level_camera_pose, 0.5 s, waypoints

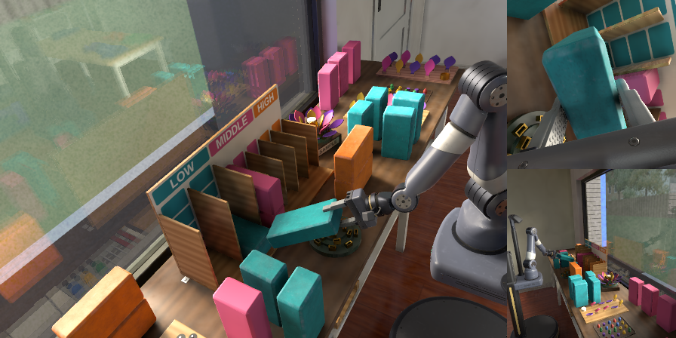R 108 846 839, -87 43 24, -38 -89 23, 54. Base. Camera 1094, -9 60 80, 99 16 0
R527712460413543524462411523054 B500500500

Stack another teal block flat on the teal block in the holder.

R515730451415510552492400505051
